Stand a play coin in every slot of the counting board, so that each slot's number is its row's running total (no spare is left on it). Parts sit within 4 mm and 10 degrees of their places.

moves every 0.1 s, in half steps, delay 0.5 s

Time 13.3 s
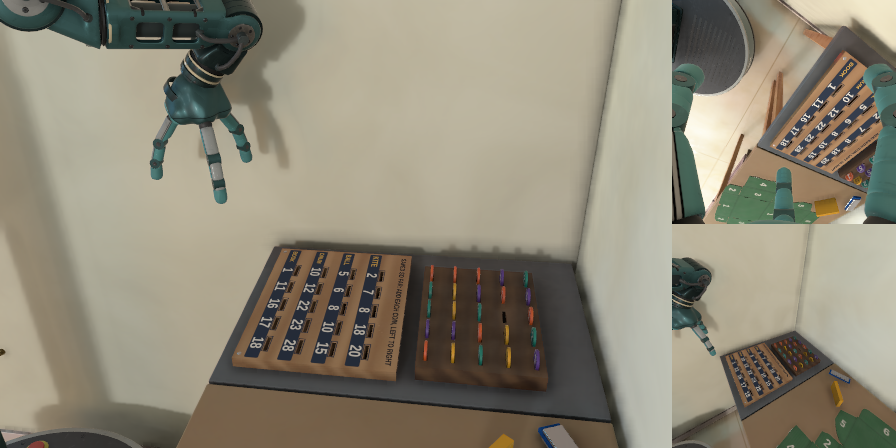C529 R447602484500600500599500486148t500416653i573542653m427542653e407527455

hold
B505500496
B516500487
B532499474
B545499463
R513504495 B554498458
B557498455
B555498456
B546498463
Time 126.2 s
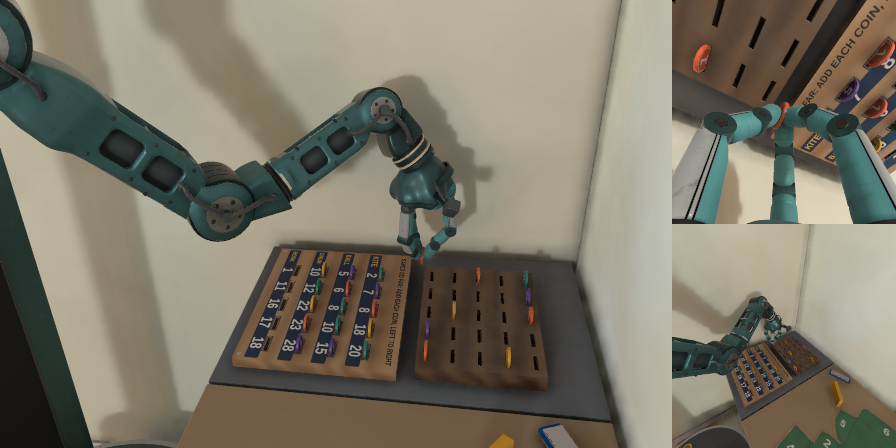C529 R530635473500600500402500518001t500489652i507504650m494504651e456597448

R390504522i489491492m513490491
R397508520i489491492m512490491
R418524517498500499500i489490492m512489491
R444538513i489490492m512489491
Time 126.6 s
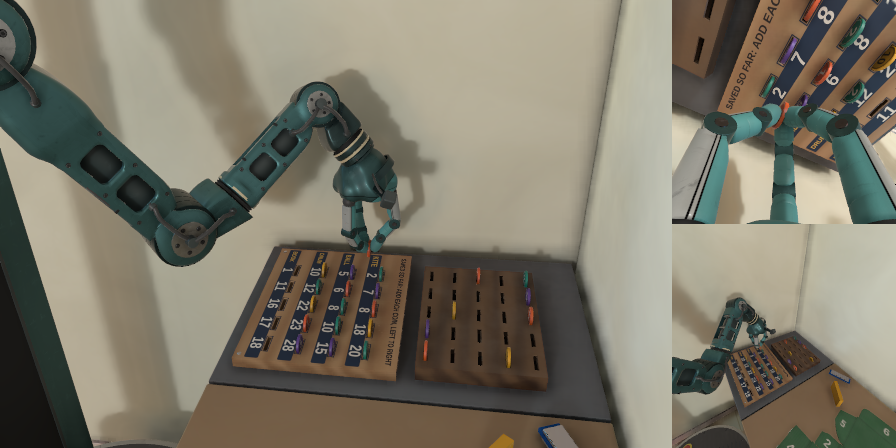C529 R506633478502600500402502518001t500488652i507504650m494504651e442606448

R471538507i489490492m512489490
R490528502t500517490i490490492m512489490
R498516499i490490492m512489490
Ri490489492m511488491
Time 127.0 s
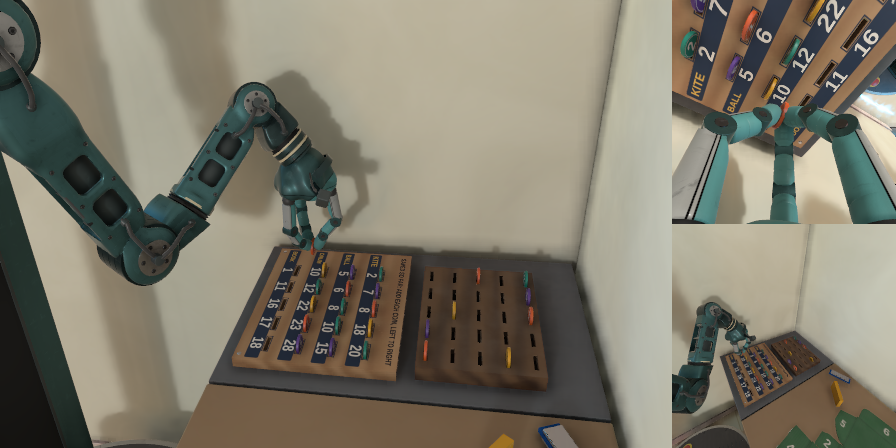C529 R484634482503600500402503518001t500488652i507504650m494504651e428612446

R500500500i490489492m511488491
Ri490489492m511488491
R500500500i491489492m511488491
R500508500i491489493m511488491
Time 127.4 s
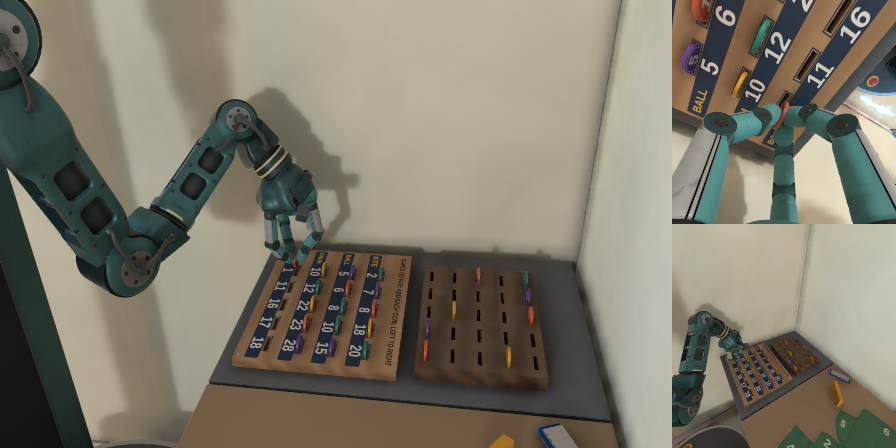C529 R478641483503600499402503518001t500489652i507504650m494504651e421615442

R502514501i491489493m510488491
R502516501i491489493m510488491
R500516500i491489493m510488492
Ri492489493m510488492
Rt500518490i492489493m510488492
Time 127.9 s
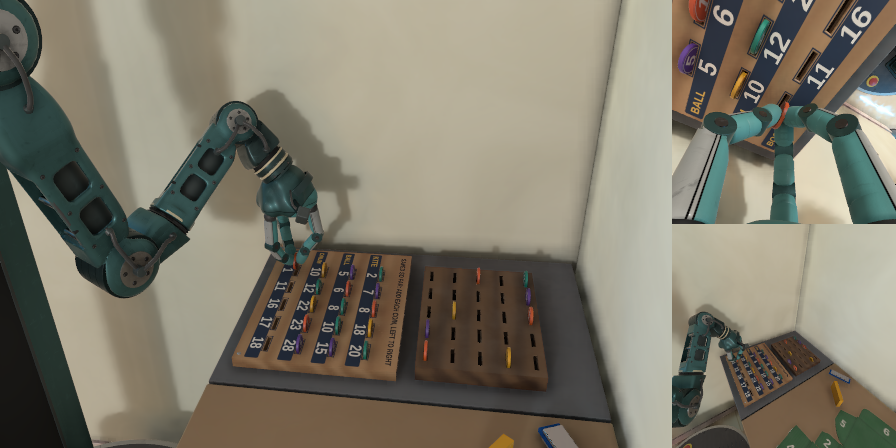C529 R478642484503600499402503517001t500489652i507504650m494504651e421615442

R500500500i492489493m510488491
Ri492489493m510487491
Rt500514492i493493495m508492494
Rt500505498i498497499m502497499
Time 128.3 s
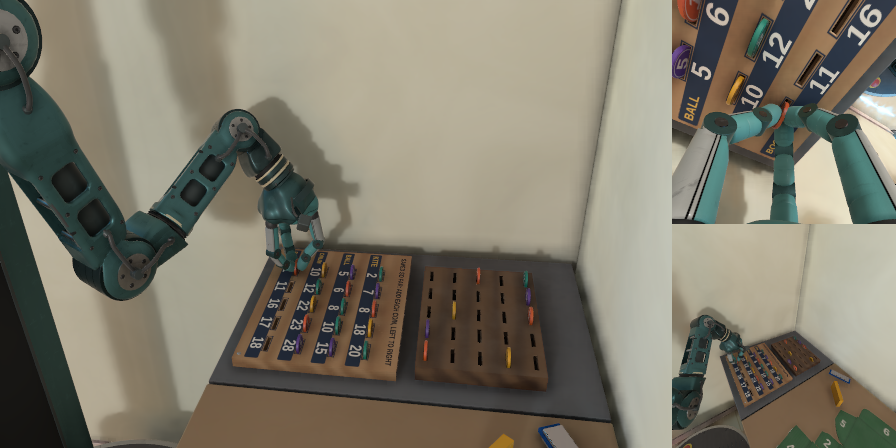C529 R478645484503600499402503517001t500489652i507504651m494504651e420615441

R500502500t500499500i501500500m499500500
Rt500499500i501501500m499501500
R500500500t500499499i502501499m498501499
R500496500t500498500i502501500m498501500
R500492500t500495499i506503500m494504500
R500480500t500493499i508504501m492505501
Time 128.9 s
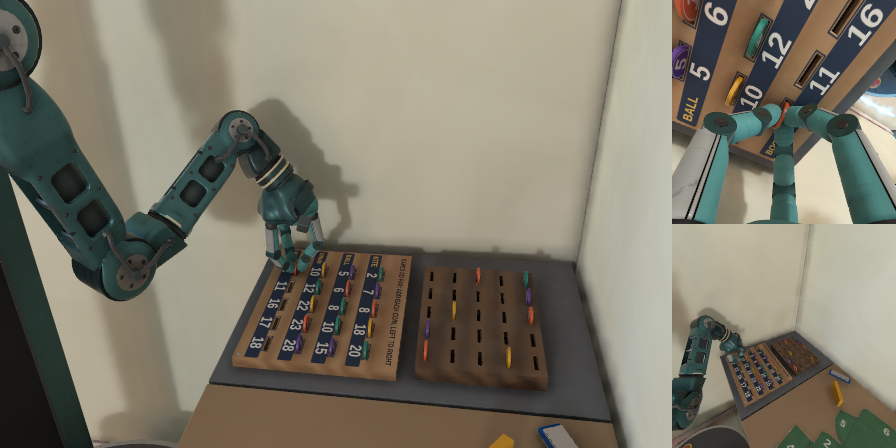C529 R478645484503600499402503517002t500488653i507504651m493504651e420615441

R503470499t500496500
R514462493i504502501
R527458483i502501501
R553470469
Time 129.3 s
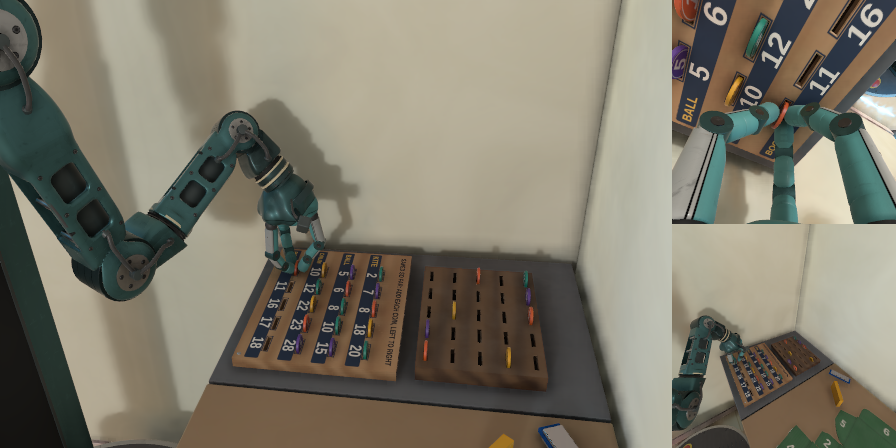C529 R478645484503600499402503517006t500485653i509505650m491505651e420615441

R577484453501500503500
R590494445
R592498444
R592500444
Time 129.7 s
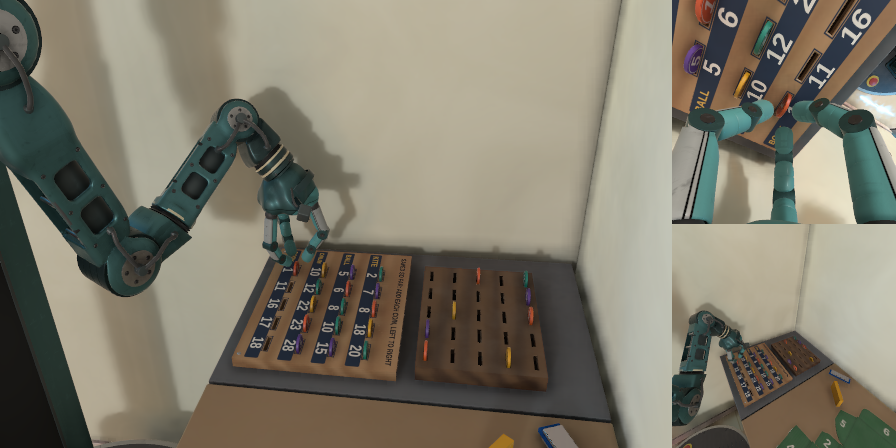C529 R479639483503600500402503517021t500480652i516509651m484509652e422615443

R592500444500500500500
R593500443
R593500443
R592500444
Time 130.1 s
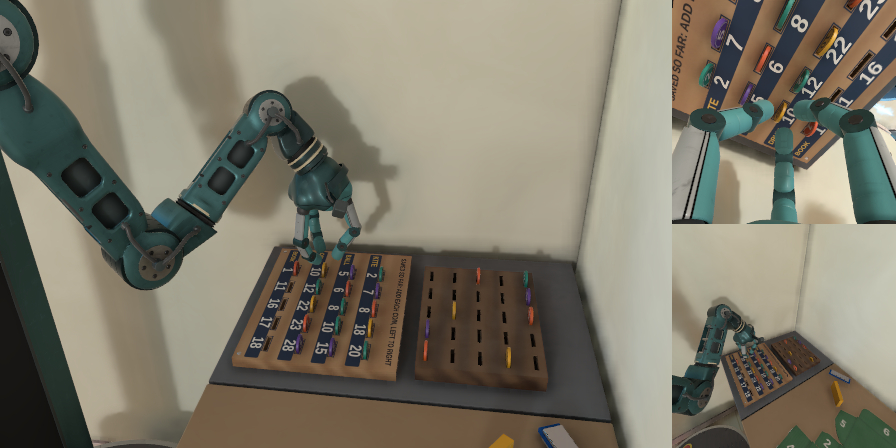C529 R494635474501600500402501517022t500480653i517510652m483510652e431612443

R588500449500500500500
R575500454
R560504463
R541508476
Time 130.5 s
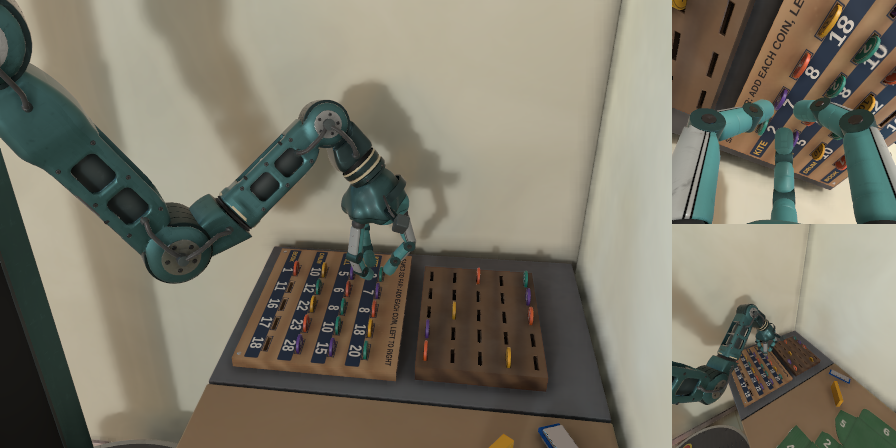C529 R514635462500600500402500517022t500480653i517510652m483510652e443608441

R523510486
hold
hold
R499500502
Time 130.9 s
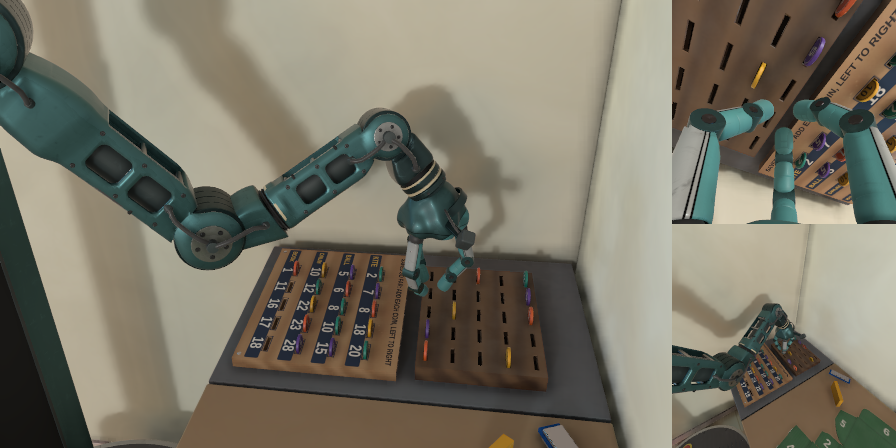C529 R533635451499600500402499517022t500480653i517510652m483510652e456601437

hold
R500502500
R500516500
R500528500t500503500i498499501m501499501
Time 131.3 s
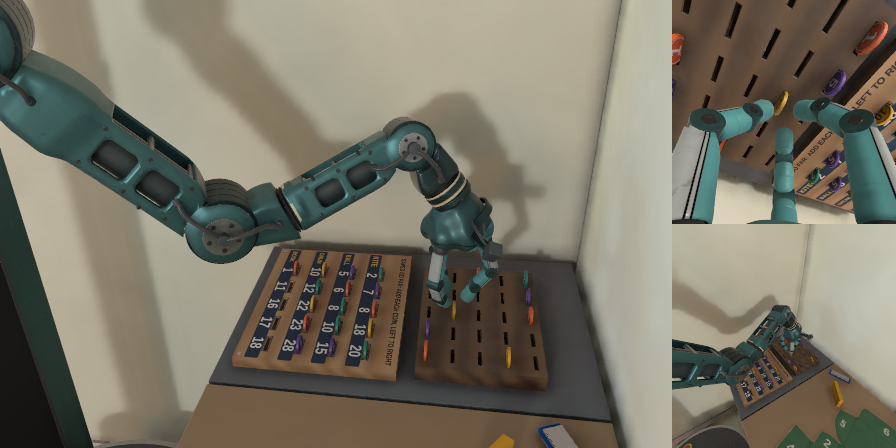C529 R539637447500600500402500517022t500480653i517510652m483510652e460598436

R500528500t500505500i497498501m503498501
R500520500t500505500i496498500m504498500
R500512500t500505500i495497500m505497500
Rt500505500i495497500m505497500
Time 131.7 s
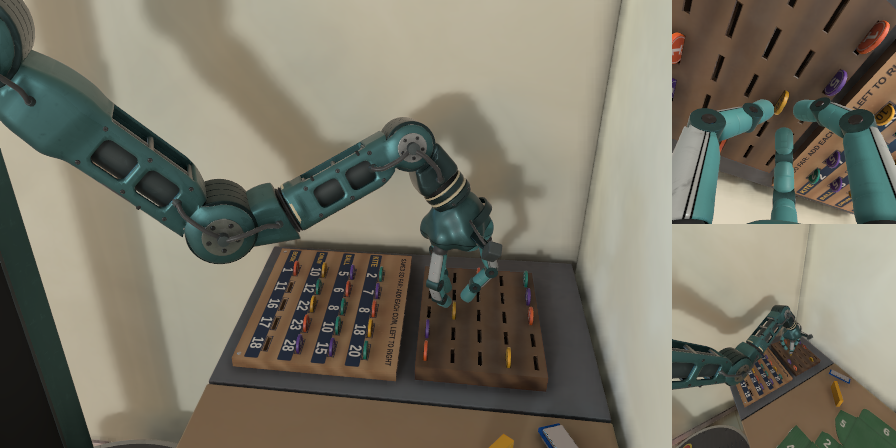C529 R539637447500600500402500517022t500480653i517510652m483510652e460598436

Rt500505500i495497500m505497500
R500498500i495497500m505497500
R500492500t500500499i499499499m506497499
R500486500m506496499
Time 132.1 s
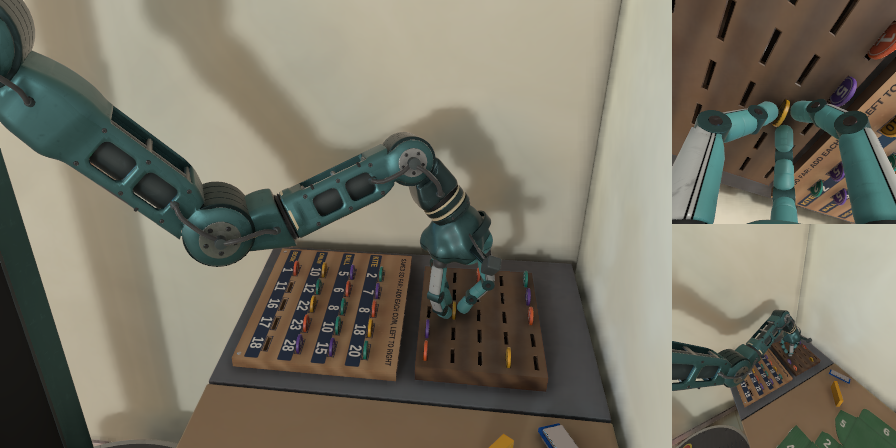C529 R539643447500600500402500517014t500485653i514508653m486508653e459599436

R500478500t500509496i491495495m507496495
R496474500t500515493i485491491m512493491
R484468506t500519490i480488487m516490487
R466466513i483489488
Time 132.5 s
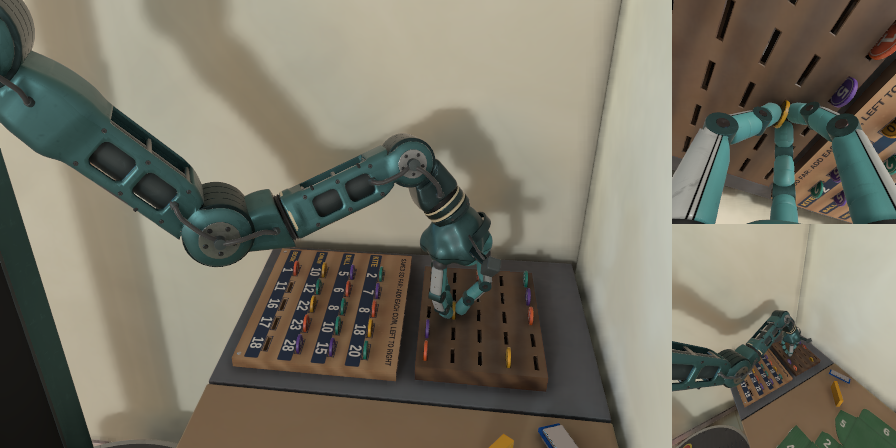C529 R539643447500600500402500517006t500488654i510506654m490506654e458599436

R437476525i484490489
R416488533t500517491i484490489m515490489
R402496538i484489489m515490489
R399500541500502500500i485489489m515490489
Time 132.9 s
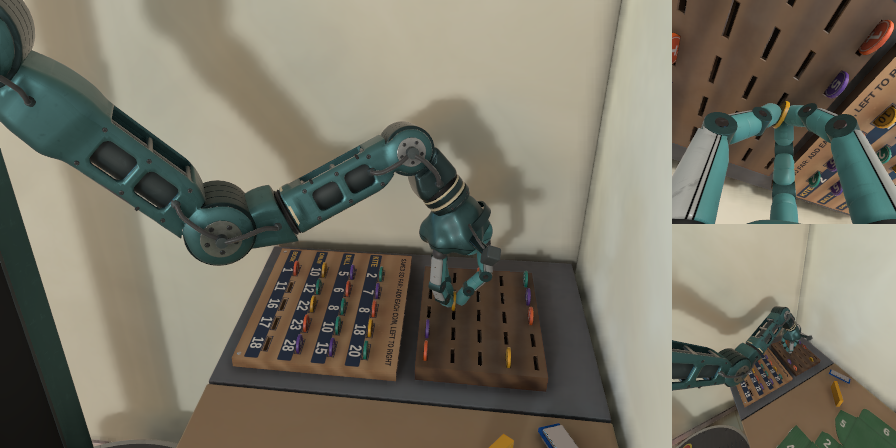C529 R538638448500600500402500517001t500488653i507504652m494504652e459598436

R396502542i485489489m515490489
R397500540500500500500t500518491i485489490m515490490
R397500540i485489490m515489490
R399502541i485488489m514489489
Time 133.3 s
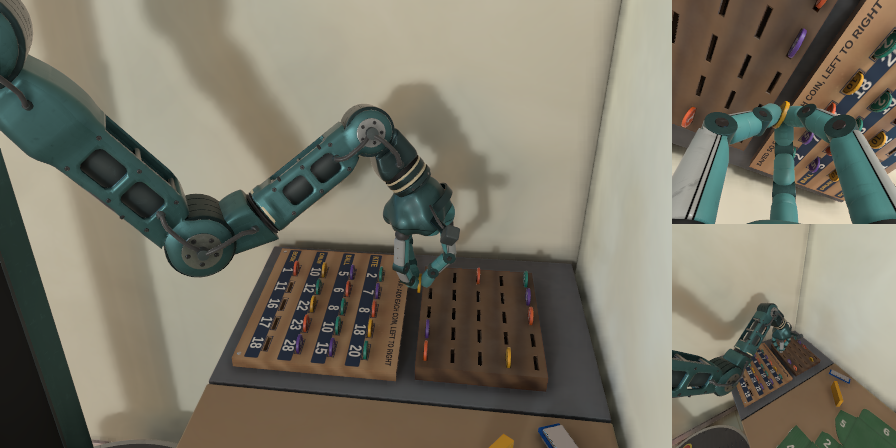C529 R526633452501600500402501517001t500488653i506504651m494503652e451604437

R400504539500500500500t500518490i485488489m515489489
R405508537i485488489m514489489
R425522531i486488489m514489489
R449536521499500502500i486488489m514489489
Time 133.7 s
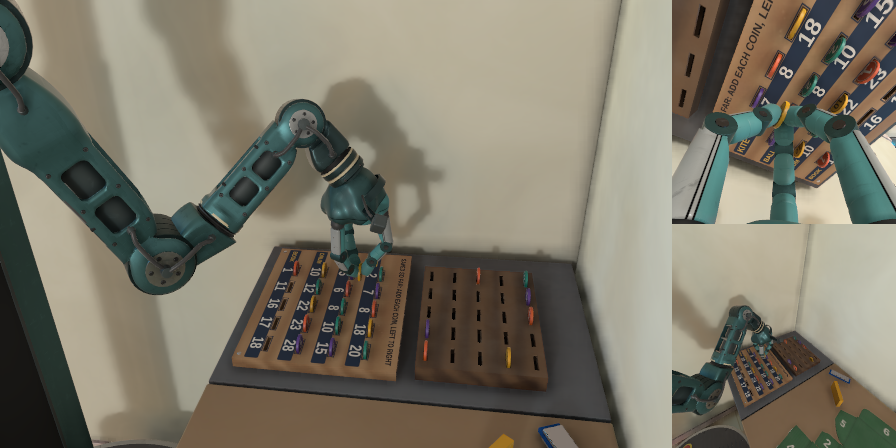C529 R502633462502600500402502518001t500489653i506504652m494503652e436611439

R474538510i486487489m514488489
R492530503i486487489m514488489
R499516502i486487489m514488489
Ri486487489m514488489
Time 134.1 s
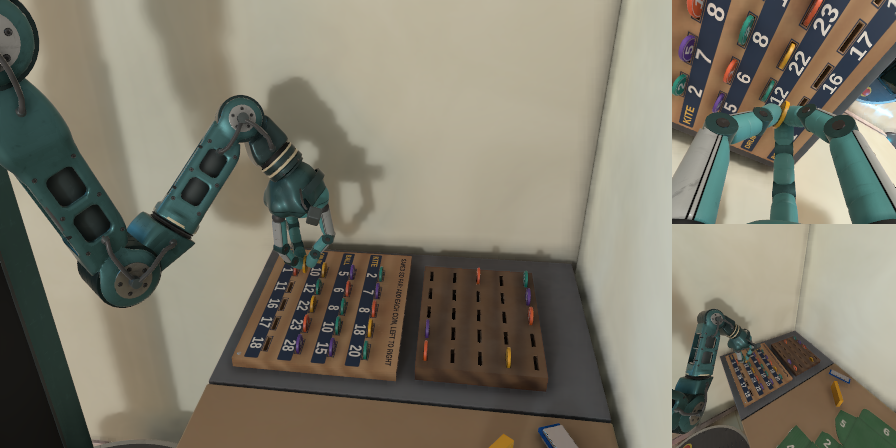C529 R481634470503600500402503518001t500489653i506504652m494503652e423616438

R500500500i487487490m513488489
Ri487487490m513488489
Ri487487489m513488489
R501508498i487486490m513488490
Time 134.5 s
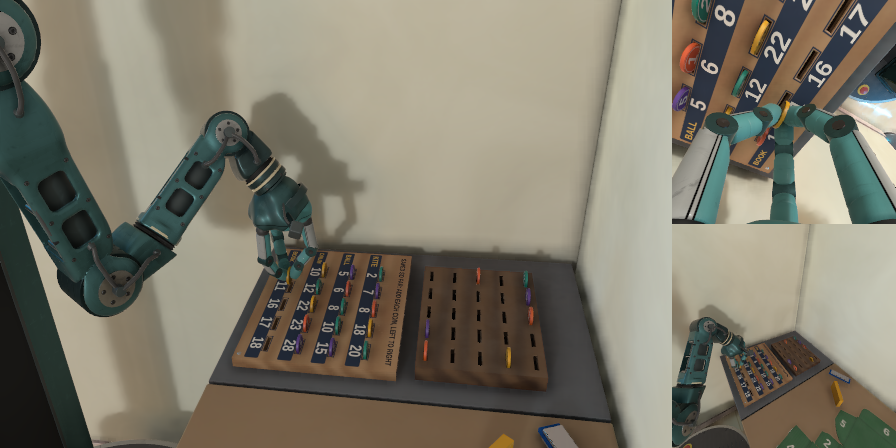C529 R476641472503600500402503518001t500489653i506504652m494503652e417617435

R501516498i487486490m513488490
R500518500i487486490m513487490
R500514500i487486490m513487490
R500508500i488486490m512487490
Ri488486490m512487490
Rt500519489i488486490m512487490
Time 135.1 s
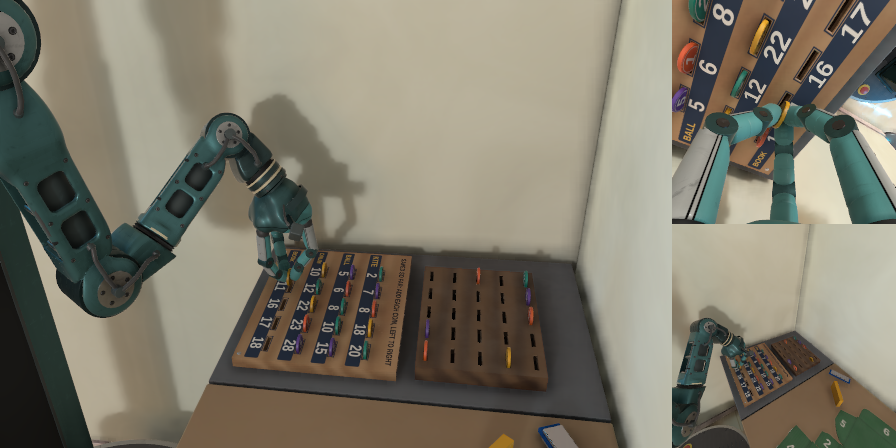C529 R476642472502600500402502518001t500489653i506504652m494503652e416617434

Ri488486490m512487490
Rt500515492i490491493m510491493
R500502500t500505498i497496498m503497498
Rt500499500i501500500m499500500
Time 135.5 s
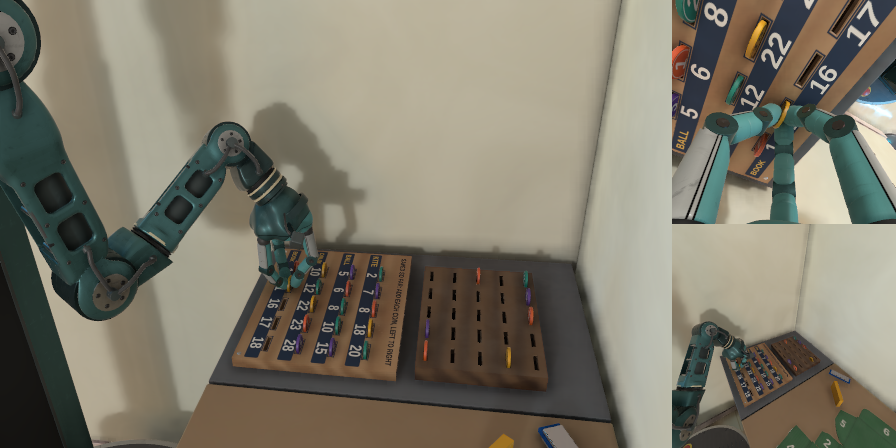C529 R476645472502600500402502518001t500489653i506504652m494504652e415617433

R500502500t500499500m499501500
Rt500498500i502501500m498501500
R500498500t500498500i502501500
R500492500t500495500i506504500m494504500
R500482500t500492499i509505500m490506500
R503472499t500495499m492504500
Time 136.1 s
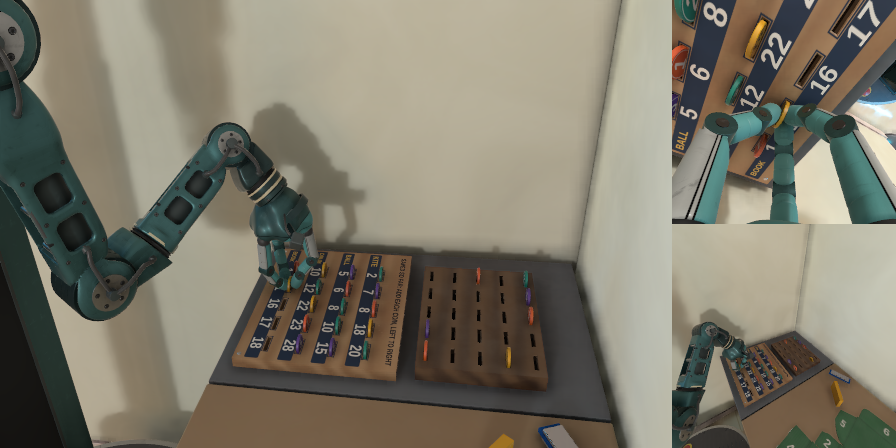C529 R476645472502600500402502518003t500487653i507504652m493504652e415617433

R511462494t500498499
R522460485t500501500
R543470471
R565482456
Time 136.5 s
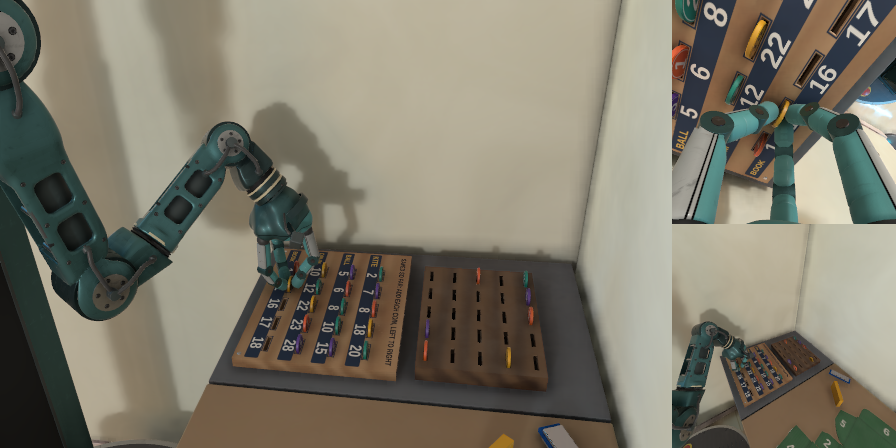C529 R476645472502600500402502518009t500484653i510506652m491505652e415617433

R578492447499500502500
R581498446
R581500444500500500500
R581500444
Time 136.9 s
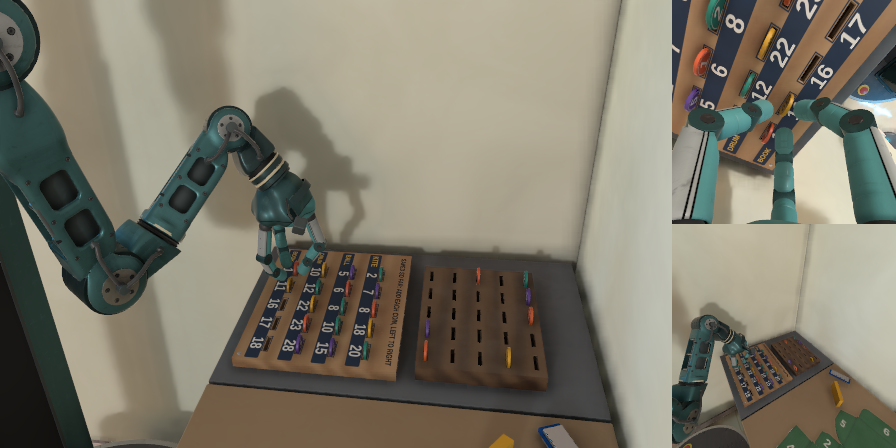C529 R478638470502600500402502518023t500480652i517510652m483510652e419617436

R581498444500500500500
R581498446
R578500447500500500500
R575502450
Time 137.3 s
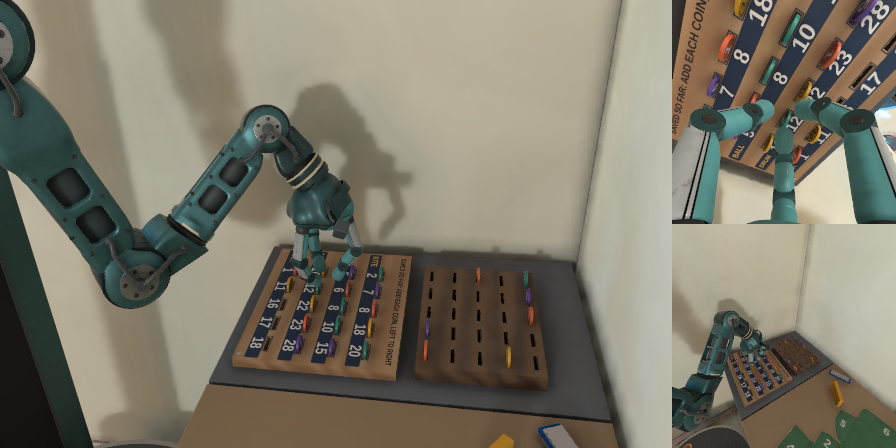C529 R494635460501600500402501518023t500480653i517510652m483510652e428615436

R562502458
R549504467
R532508477
R518510488500500500500
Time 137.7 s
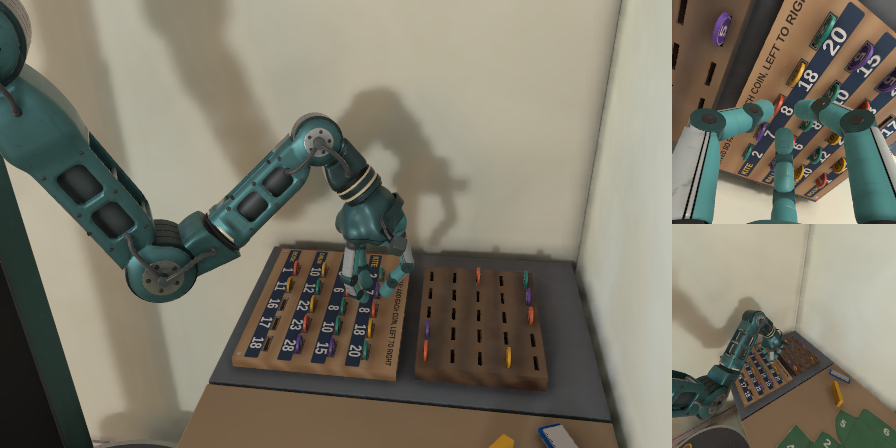C529 R511635448500600500402500518023t500480653i517510652m483510652e440611434

R508506497
hold
R498500499
R498500499
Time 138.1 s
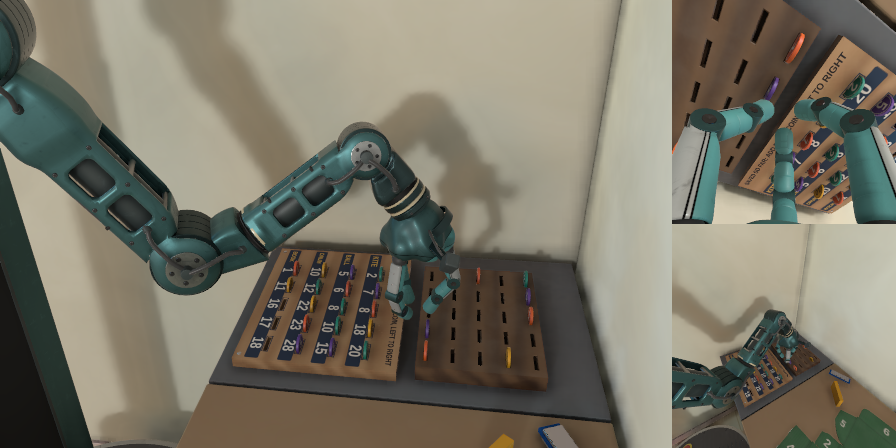C529 R525636439500600500402500518023t500480653i517510652m483510652e449606431

R500502500
R500514500
R498526499t500503500i498499500m502499500
R498528499t500505500i496498500m504498500
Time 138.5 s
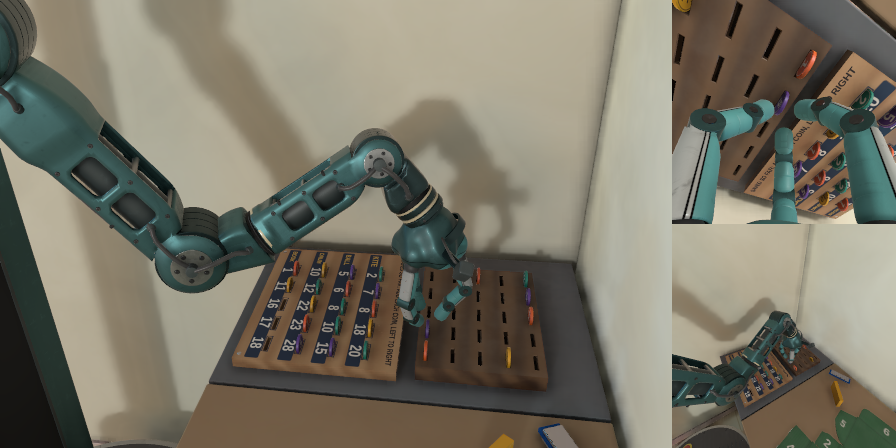C529 R528637437499600500402499518023t500480653i517510652m483510652e451605431

R500520500t500505500
R500512500t500505500i496498500m504498500
Rt500505500i496498500m504498500
Rt500505500i496498500m504498500
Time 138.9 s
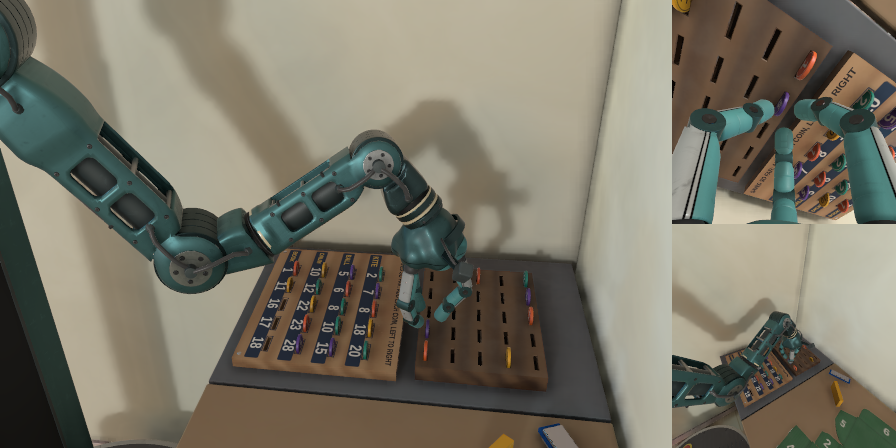C529 R528638437500600500402500518023t500480653i517510652m483510652e450606430

Rt500506500i496497500m505497500
R500492500t500503498i497498498m503498498
R499486502t500509495i490494494m510494494
R500478500t500514491i484491489m516491489
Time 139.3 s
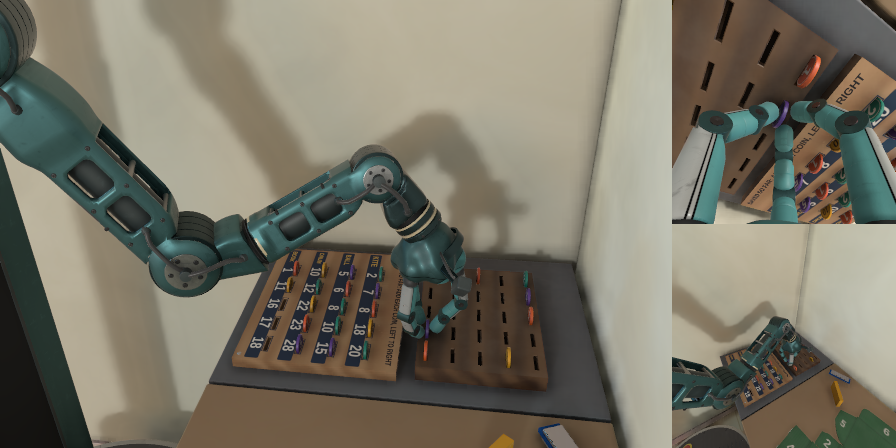C529 R528643437500600500402500518014t500486653i514508652m487508652e449606430

R497472501t500516491i484490489m517490489
R482466507t500517490i487492491m513492491
R464464517t500516491i486492491m514492491
R435476528
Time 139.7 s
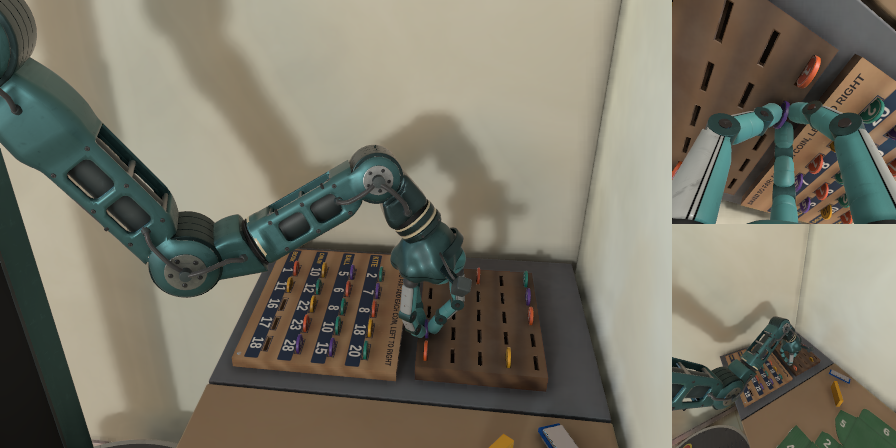C529 R528642437500600500402500518007t500489654i511506653m489506653e449606430

R411490538500500500500
R401498542499500497500
R397500544
R395500546
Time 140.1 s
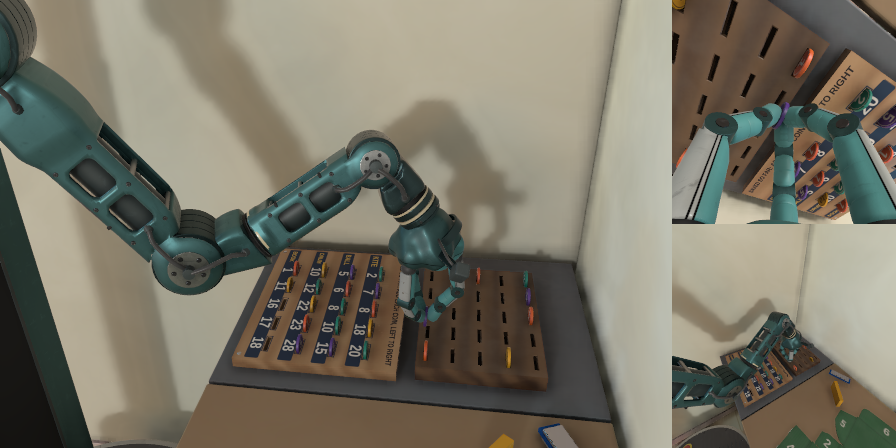C529 R526637438500600500402500518001t500489653i507504650m494504650e449606431

R396500544
R398504543500500500500
R403508542
R421522535
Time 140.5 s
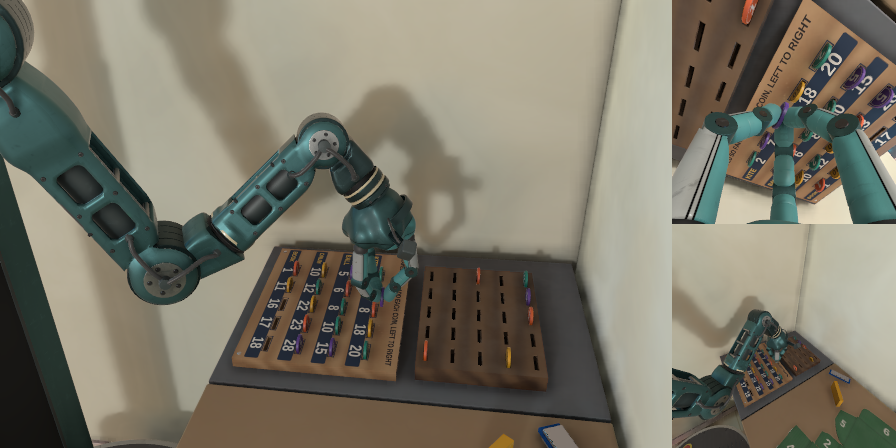C529 R509633445502600500402502518001t500488653i506504650m494504650e438612433

R446536524
R471538511
R489530504
R497516501
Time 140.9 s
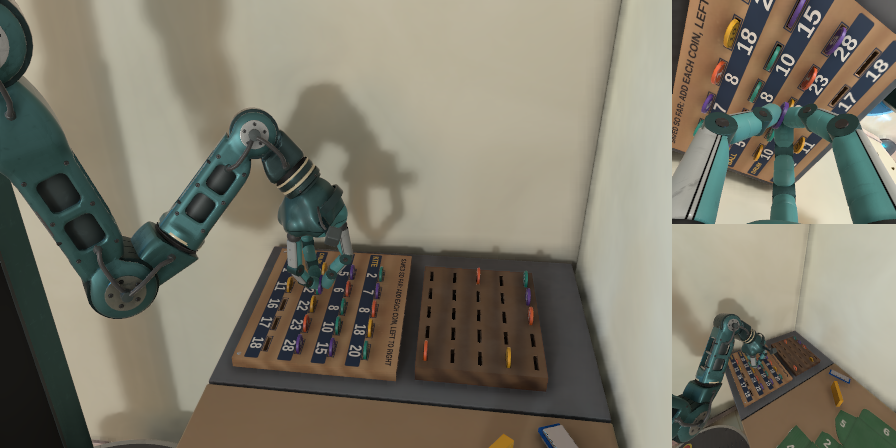C529 R489633453502600500402502518001t500488653i506504650m494504650e422617432

R500506500
hold
hold
hold
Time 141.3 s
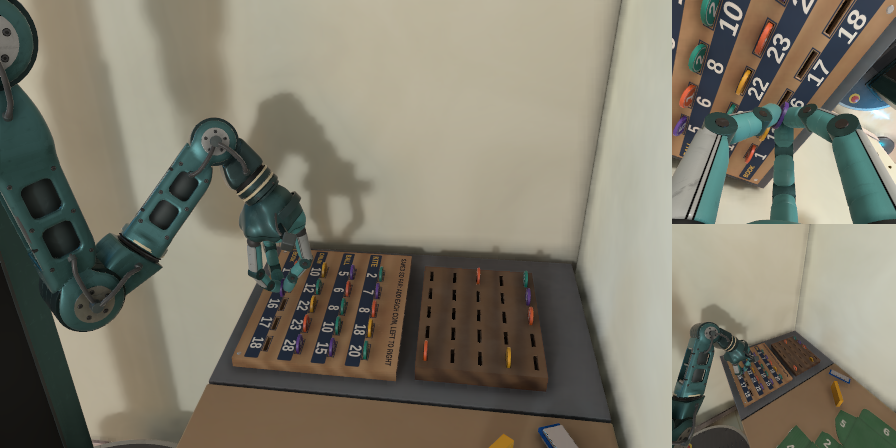C529 R474639460503600499402503518001t500488653i506504650m494504650e412618428

hold
R500506500
R502514501
R500518500
R500516500
hold
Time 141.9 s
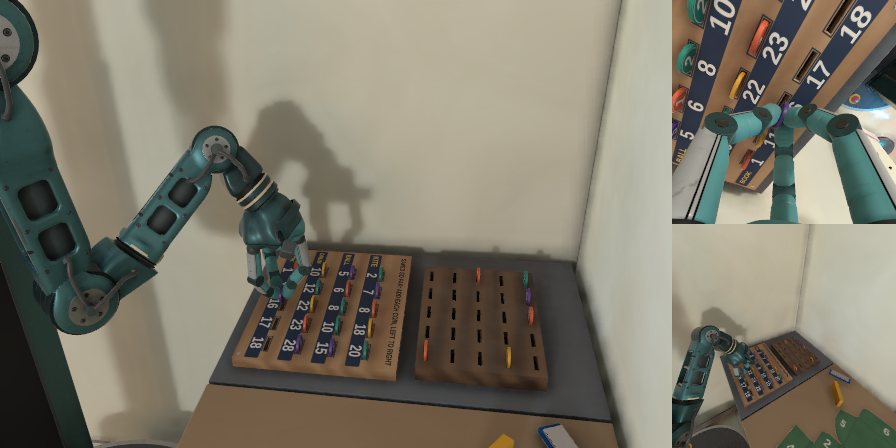C529 R474642460502600500402502518001t500488653i506504650m494504650e411618428

R500504500
hold
hold
Rt500512494i490494494m510494493
